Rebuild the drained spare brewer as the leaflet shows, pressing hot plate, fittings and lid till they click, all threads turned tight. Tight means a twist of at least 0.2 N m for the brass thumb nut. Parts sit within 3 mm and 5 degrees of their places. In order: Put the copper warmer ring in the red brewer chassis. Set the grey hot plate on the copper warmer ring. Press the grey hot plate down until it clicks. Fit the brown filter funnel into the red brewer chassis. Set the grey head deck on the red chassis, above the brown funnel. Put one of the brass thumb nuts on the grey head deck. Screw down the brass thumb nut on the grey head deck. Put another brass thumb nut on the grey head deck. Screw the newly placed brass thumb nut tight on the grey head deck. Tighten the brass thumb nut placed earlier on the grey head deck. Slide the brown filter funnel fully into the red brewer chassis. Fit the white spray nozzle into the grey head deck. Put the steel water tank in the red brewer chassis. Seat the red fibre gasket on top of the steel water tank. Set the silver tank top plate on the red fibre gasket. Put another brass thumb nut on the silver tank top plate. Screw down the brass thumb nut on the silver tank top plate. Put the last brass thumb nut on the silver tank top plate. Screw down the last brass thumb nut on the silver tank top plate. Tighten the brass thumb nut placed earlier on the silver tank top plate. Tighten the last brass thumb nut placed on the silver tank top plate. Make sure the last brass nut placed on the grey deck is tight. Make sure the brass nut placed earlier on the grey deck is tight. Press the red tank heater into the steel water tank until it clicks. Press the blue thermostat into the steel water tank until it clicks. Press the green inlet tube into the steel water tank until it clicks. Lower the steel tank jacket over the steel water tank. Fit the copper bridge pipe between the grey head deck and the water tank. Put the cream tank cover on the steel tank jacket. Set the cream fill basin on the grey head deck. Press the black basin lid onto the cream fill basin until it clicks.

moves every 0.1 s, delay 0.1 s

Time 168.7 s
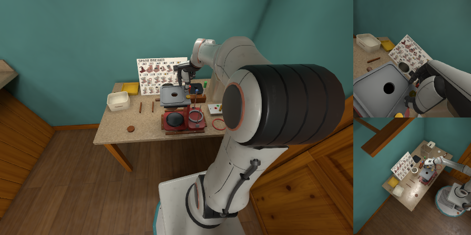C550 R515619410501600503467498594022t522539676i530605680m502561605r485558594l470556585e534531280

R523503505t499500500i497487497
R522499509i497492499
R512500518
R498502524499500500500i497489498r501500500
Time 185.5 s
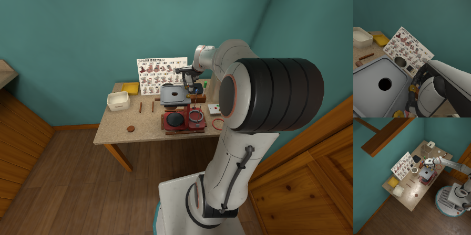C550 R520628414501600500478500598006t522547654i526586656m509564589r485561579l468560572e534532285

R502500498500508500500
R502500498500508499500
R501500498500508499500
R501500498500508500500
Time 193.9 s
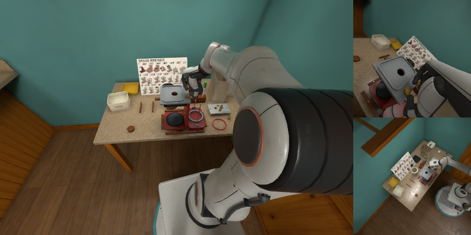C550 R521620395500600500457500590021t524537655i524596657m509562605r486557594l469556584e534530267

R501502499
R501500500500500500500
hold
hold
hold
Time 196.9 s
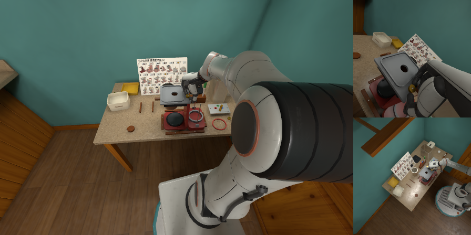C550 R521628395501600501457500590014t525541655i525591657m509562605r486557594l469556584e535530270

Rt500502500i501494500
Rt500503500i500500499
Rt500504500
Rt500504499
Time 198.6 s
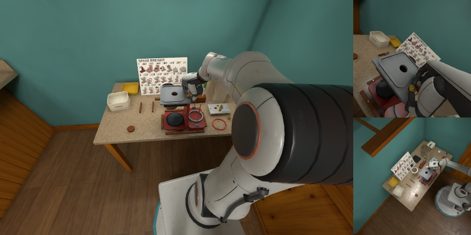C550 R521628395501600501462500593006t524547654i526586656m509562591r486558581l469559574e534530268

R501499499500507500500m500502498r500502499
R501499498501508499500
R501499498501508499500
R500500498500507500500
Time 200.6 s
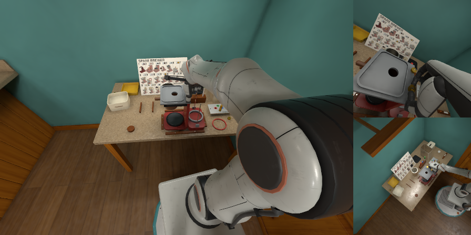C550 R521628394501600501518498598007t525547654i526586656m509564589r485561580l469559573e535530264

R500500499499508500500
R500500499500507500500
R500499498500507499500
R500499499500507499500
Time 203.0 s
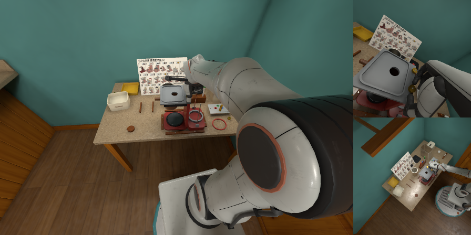C550 R521628394502600501508499600019t524538654i524595656m509562605r486557594l470555584e535530264

R501499501500482501500
R501499501500483501500
R500499501500483501500
R500499500500483501500
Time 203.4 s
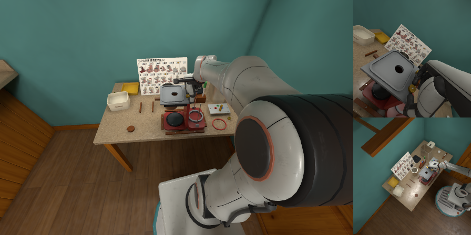C550 R521627395501600501482500598019t524538654i524595656m509562605r486557594l470555584e535530265

R500500500500483501500
R501500500500486500500
R501500500500490500500
R500500499500494501500
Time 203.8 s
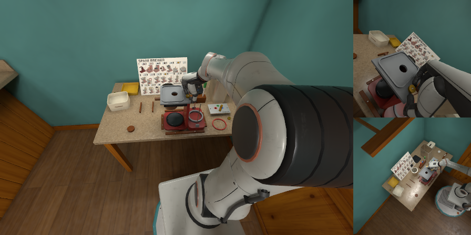C550 R521627395502600501460500592019t524538654i524595656m509562605r486557594l470555584e534530268

hold
hold
R500500499
R499500499
hold
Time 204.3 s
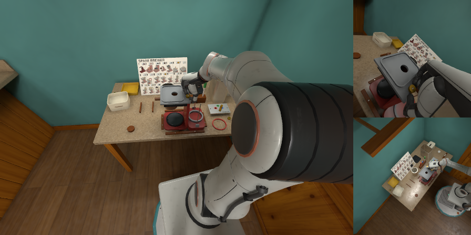C550 R521628395501600501457499590019t524538654i524595656m509562605r486557594l470555584e535530269

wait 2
Rt500504501i500495500
hold
Rt500504500i500495500
Rt500503500i500495500
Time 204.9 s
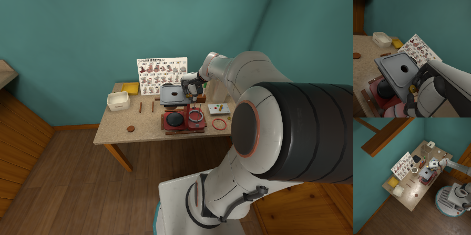C550 R521628395501600501457499590014t524541655i524591657m509562605r486557594l470555584e535530269

Ri500495500
Rt500502500i501495500
Rt500503500i500500499
Rt500504499i500501499
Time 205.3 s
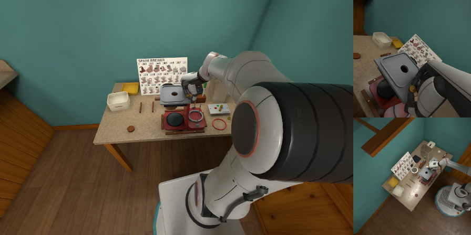C550 R521628395501600501457499590009t524545655i525588657m509562605r486557594l470555584e535530269

Rt501504498i501494497m500500499r500500499l500500499
Rt501508496i502487495m500500495r500500496l500500496
R500499499t502512494i503483493r500500496l501501496
Ri503485493m500500495r500500496l501501496
Rt501513495m500500496r500500496l501501496
Rm500500496r500500496
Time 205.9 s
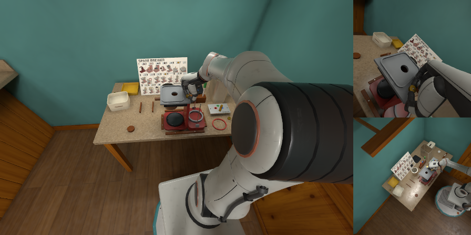C550 R521628395501600501457500590006t525547654i525586656m509562600r486557589l470556580e535530269

Rm500500496r500501496l500501497
Rm500500496r500501496l500501497
Ri502485493m500500496r499501496l500501497
R501499498500501500500m500500496r499501497l500501497
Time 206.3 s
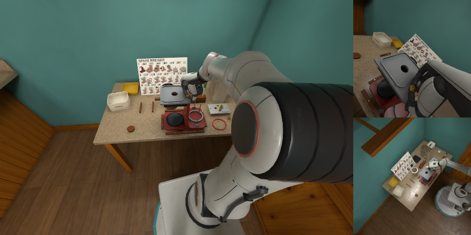C550 R521628395501600501457500590006t524547654i526586656m509562594r486558584l470558576e535530269

R501499498500505500500
R501499498500507500500m500502498r500502498l500501498
R501499498500507500500
R501499498500508500500
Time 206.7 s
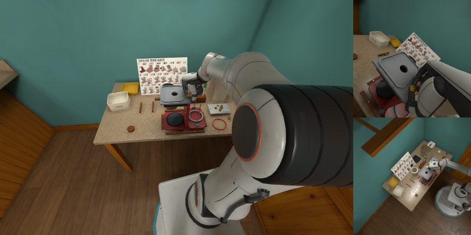C550 R521628395501600501462500593006t524547654i525586656m509562590r486559581l469559573e535530268

R501499498501508499500t503512494m500501499r499502499
R501499498501508499500
R501499498500507500500
R501499498500507500500
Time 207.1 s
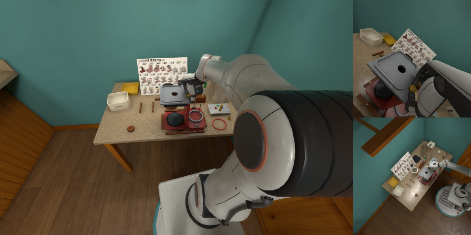C550 R521628395501600501473499596007t524547654i525586656m509564589r485561579l469559572e535530266

R501499498500508500500
R500499497500508500500
R501499498500508500500
R501499498501508500500
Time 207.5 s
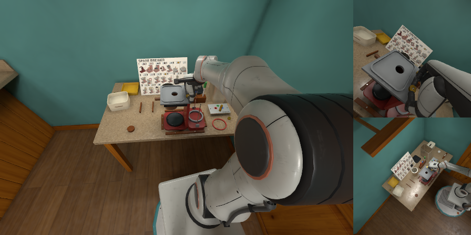C550 R521628394501600500484500599007t524547654i525586656m509564589r485561579l469559572e535530265

R501499498501507500500
R501499497500507500500
R501499498500508500500
R501499498500508500500
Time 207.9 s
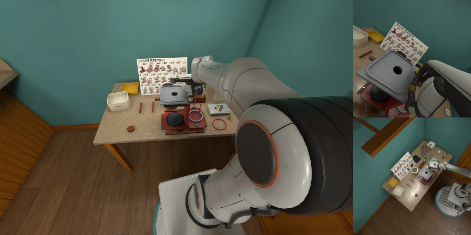C550 R521628394500600501495499600007t524547654i525586656m509564589r485561579l469559572e535530264

R501499498500508499500
R501499497500508499500
R501499497500508500500
R501499498500508500500
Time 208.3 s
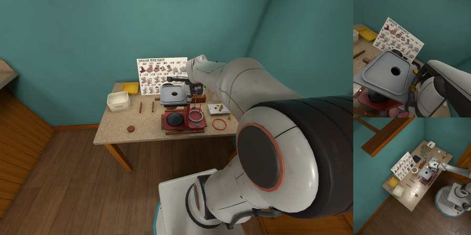C550 R521628394501600501507499600007t524547654i525586656m509564589r485561579l469559572e535530263

R501500498500508500500
R501500498500508500500
R501499497500508500500
R501499497500508500500
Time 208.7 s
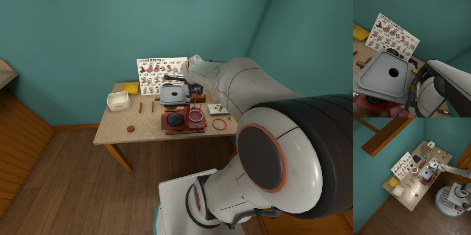C550 R521628394501600501518499598007t524547654i525586656m509564589r485561579l469559572e535530264

R501499498500508500500
R501500498500508500500
R501499498500508500500
R501499498500507500500
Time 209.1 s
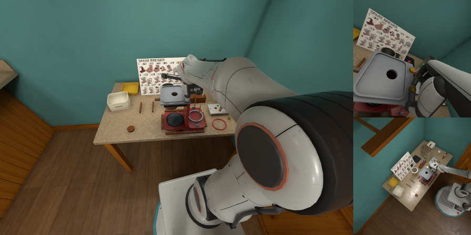C550 R521628394501600501529499596007t523547654i525586656m509564589r485561579l469559572e535530265

hold
hold
hold
R501499499500500500500
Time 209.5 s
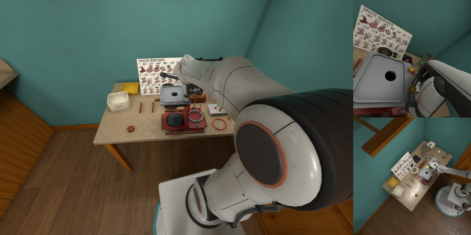C550 R521628394501600501535499594007t523546654i525585656m509564589r485561579l469559572e535530265

hold
hold
hold
R501499499500500500500
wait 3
Rt504512495i502488495
Rt502505498i501494498r501500500l499500500
Rt500499500i500499500
Rt500499500i500501500
R500500499t500499500i500502500
Rt500498500r499500500l501500500
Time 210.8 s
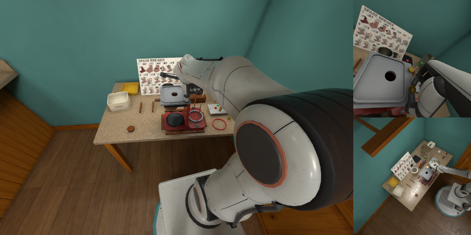C550 R521628394501600501534499594011t523544654i525587656m509564589r486561579l468559572e535530266

Rt500496500i499503500
Rt501493500i499509499m500498507r499500504l501500504
Rt501496501i499510500m500497510r500498505l501499505
Ri499508500m500498511r500497510l502497509
Ri499502501m500500508r500499506l501498505
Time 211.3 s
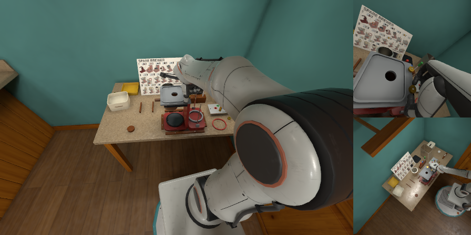C550 R521628394501600501534499594019t523538654i524595656m509562595r486560583l468559575e535530266

R501499500500497500500m500500506r500501505
R501498499500493500500i500499501r500500503l500500502
R500499499500488500500
R500499500500485501500i500499500r500499502l501500502
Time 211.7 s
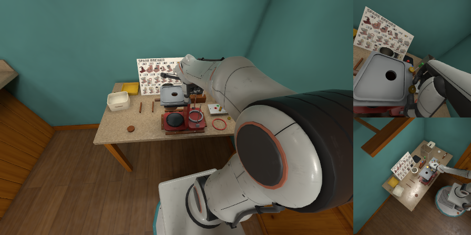C550 R521627394501600501529499596020t524538655i524597657m509561605r486559591l469557581e535530265

R501499500500484501500i500499500r500499502l501500502
R501499500500483501500i500499500
R500499500500482500500i500499500l500499501
R500499501500482500500l500499501
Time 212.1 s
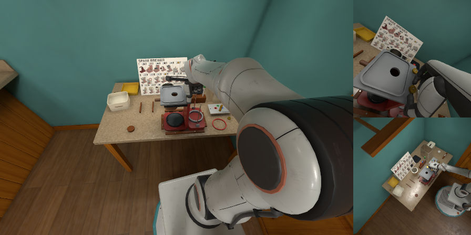C550 R521627394501600500506500600019t524538655i524596657m509561605r486557593l470556584e535530264

R501500500500483501500
R501499500500483501500
R501499500500483501500l501500500
R500500501500483501500
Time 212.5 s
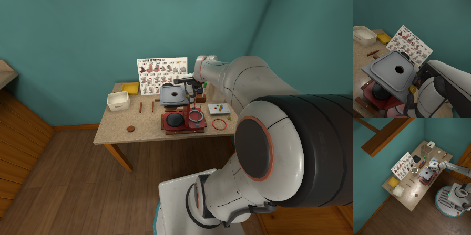C550 R521627394502600500479500598019t524538655i524596657m509561605r486557594l469555584e535530265

R500500500500485501500
R500500500500489501500
R501500500500494501500
hold
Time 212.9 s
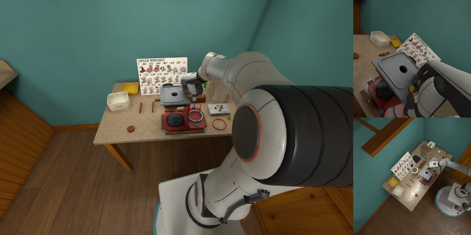C550 R521627395501600501458500591019t524538655i524596657m509561605r486557594l470555584e534530269

R500500499500500500500
hold
Rt500501500i500499500
Rt501505500i501495500
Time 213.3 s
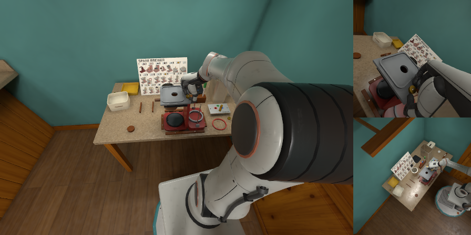C550 R521628395501600501457500590019t524538655i524596657m509561605r486557594l470555584e535530269

hold
Ri500501500
Ri499503500
R501499500t500501500
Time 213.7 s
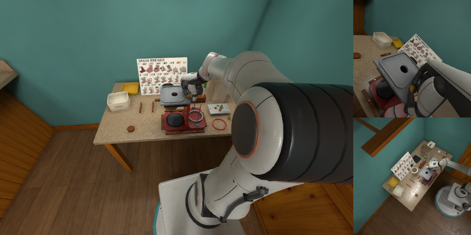C550 R521628395501600501457500590013t524543655i525592656m509561605r486557594l470555584e535530269

Rt500498499i500499500
Rt500502498i501494498m500500499r500500498l500500499
Rt501508496i502489496m500500496r500500496l500500496
Rt501514495i502486494m500500495r500500496l501501496
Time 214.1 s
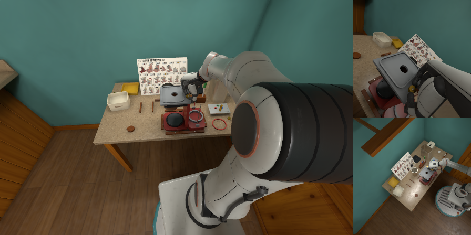C550 R521628395501600501457500590011t524543654i525590655m509561604r486557592l470555584e535530269

Rm500500495r500500496l501501496
Rt501512496i501490497m500500495r500500496l501501496
Rt502513496i502490497m500500496r500501496
Rt502513495m500500496r500501496l500501497
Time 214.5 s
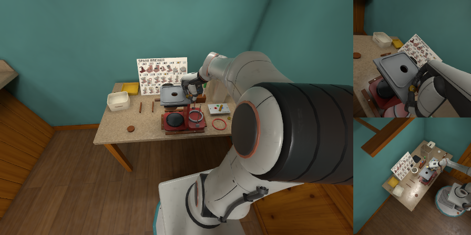C550 R521628395501600501457499590006t524546654i525586655m509561597r486557587l470557578e534530269

R500500500i502490495m500500496r500501496l500501497
Rm500500496r500501496l500501497
Rm500501497r499501497l500501497
hold
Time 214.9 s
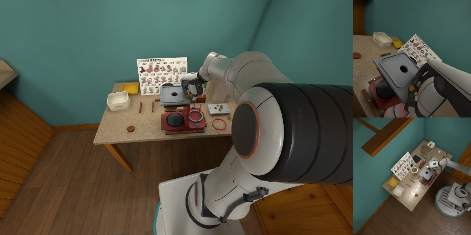C550 R521628395501600501457499590006t525546654i526586655m509562592r486559582l469558574e534530269

R500500500500503500500m500502498r499502498l500501499
R500500500500506500500
R500500500500508500500
R500500500499508500500
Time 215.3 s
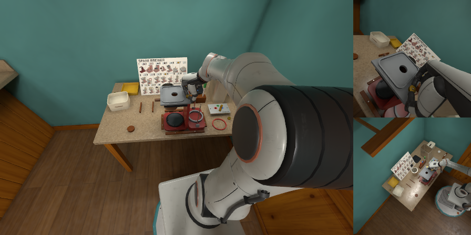C550 R521628395500600501462499592008t524546654i526586655m509564589r485560580l469559572e534530268

R500500500499508499500
R500500500500508499500
R500500499500508500500
R501500499500508500500
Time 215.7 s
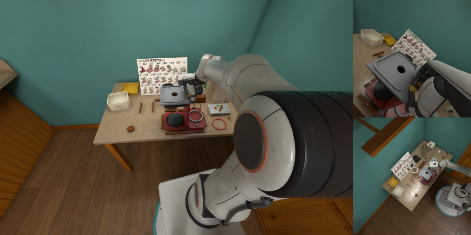C550 R521627394501600501473499596008t523546654i526586655m509564589r485560580l469559572e534530266

R501500500500506499500
hold
hold
Rt504512495i502490496r500501499
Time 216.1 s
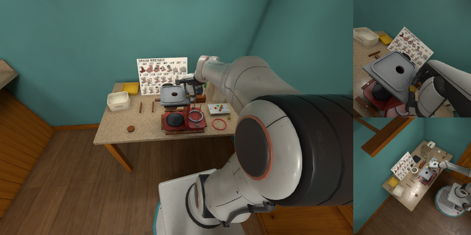C550 R521627394501600501479499598008t523546654i526587655m509564589r485560580l469559572e535530265

Rt502505498i501496498
Rt500499500i499500500r500499500
Ri499501500r500499500
Rt500499500i500502500
Rt500498500i500503500
Rt500496500i500504500
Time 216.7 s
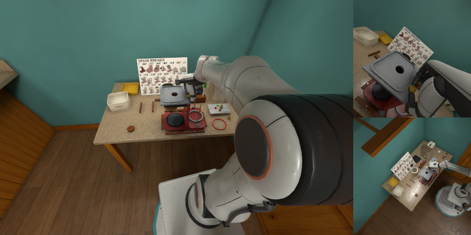C550 R521627394501600501479499598011t522544654i525588655m509564589r486560580l469559572e535530265

Rt501492501i499506500m500498507r500499506l501497504
Rt501495500i499505501m500499508r500499505l500498504
Ri499503501m500500509r500498510l501498508
Rm499500508
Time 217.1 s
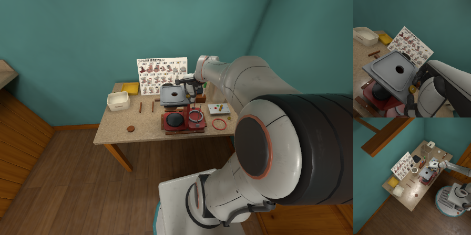C550 R521628394501600501479499598020t523537655i525594655m509562595r486559584l469557576e535530265

Rm499499507r500499506l500500504
Rr500500503l500500502
R500498499m500500502r500500502l501500502
R500495499
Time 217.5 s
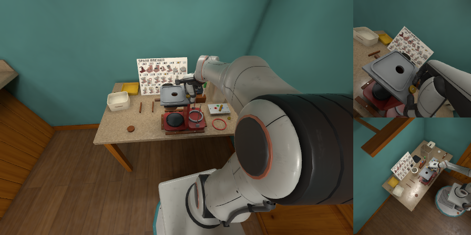C550 R521628394501600501479499598020t523537654i524595656m509562604r486557592l469556582e535530265

R500488499l501499502
R500481500
R500476500
R500474500
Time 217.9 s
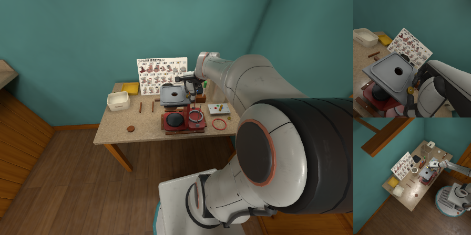C550 R521623394501600501479499598020t523537654i524595656m509562605r486557594l470555584e535530263

R500477499
R500483500
R501490500
hold
